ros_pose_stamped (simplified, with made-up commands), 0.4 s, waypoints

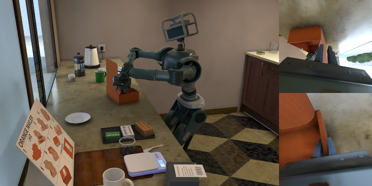R 495 -130 29, 55 17 -82, 28 -96 -1, 15. L 506 158 136, 16 -66 -74, 98 0 21, 14. Base. Camera 704 1746 692, -20 -92 -34, -98 21 0
right_pose: {position: {x: 0.4951, y: -0.1304, z: 0.0293}, orientation: {x: -0.943, y: -0.135, z: -0.299, w: 0.048}}
right_gripper: {position: 0.0154}
left_pose: {position: {x: 0.5064, y: 0.1582, z: 0.1356}, orientation: {x: 0.686, y: 0.630, z: -0.177, w: 0.318}}
left_gripper: {position: 0.0136}
base: {forward: 0.0000, left: 0.0000, turn_left: 0.000}

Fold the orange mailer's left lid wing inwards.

right_pose: {position: {x: 0.4986, y: -0.1308, z: 0.0143}, orientation: {x: -0.941, y: -0.139, z: -0.305, w: 0.049}}
right_gripper: {position: 0.0085}
left_pose: {position: {x: 0.5059, y: 0.1584, z: 0.1355}, orientation: {x: 0.685, y: 0.630, z: -0.179, w: 0.320}}
